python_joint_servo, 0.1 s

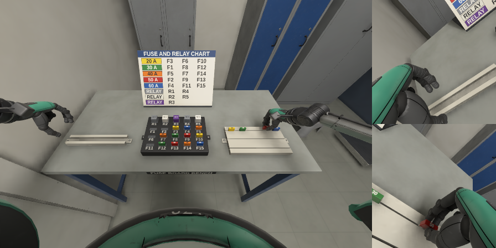R joints 41 77 -62 99 52 -38 37, 491 -397 55, 2 -1 -100, 100 -1 2, 7, tips 15 33 124, 24 55 125, 6 55 125, -10 40 66, -21 39 59. L joints -29 57 40 121 62 -71 7, 385 447 184, 0 0 -100, -100 1 0, 47, tips 15 -15 124, 24 -78 126, 7 -78 125, -10 -40 66, -22 -39 60. Torso joints 362. Base. Head 0 49. Camera 90 0 555, 64 0 -77, 0 -100 0
right.servo_j([0.718, 1.340, -1.083, 1.735, 0.906, -0.656, 0.652])
right.gripper.move(0.007)
right.move_thumb(0.015, 0.033, 0.124)
right.move_index(0.024, 0.055, 0.125)
right.move_middle(0.006, 0.055, 0.125)
right.move_ring(-0.010, 0.040, 0.066)
right.move_little(-0.021, 0.039, 0.059)
left.servo_j([-0.504, 0.987, 0.698, 2.107, 1.091, -1.241, 0.120])
left.gripper.move(0.047)
left.move_thumb(0.015, -0.015, 0.124)
left.move_index(0.024, -0.078, 0.126)
left.move_middle(0.007, -0.078, 0.125)
left.move_ring(-0.010, -0.040, 0.066)
left.move_little(-0.022, -0.039, 0.060)
torso.move(0.362)
base.move(0.000, 0.000, 0.000)
head.move(0.001, 0.852)

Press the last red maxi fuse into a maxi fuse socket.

right.servo_j([0.752, 1.373, -1.050, 1.812, 0.934, -0.734, 0.660])
right.gripper.move(0.000)
right.move_thumb(0.017, 0.047, 0.120)
right.move_index(0.023, 0.051, 0.124)
right.move_middle(0.006, 0.053, 0.123)
right.move_ring(-0.010, 0.040, 0.063)
right.move_little(-0.021, 0.039, 0.057)
left.servo_j([-0.503, 0.987, 0.698, 2.106, 1.091, -1.240, 0.119])
left.move_index(0.024, -0.077, 0.126)
left.move_ring(-0.010, -0.040, 0.065)
left.move_little(-0.021, -0.039, 0.059)
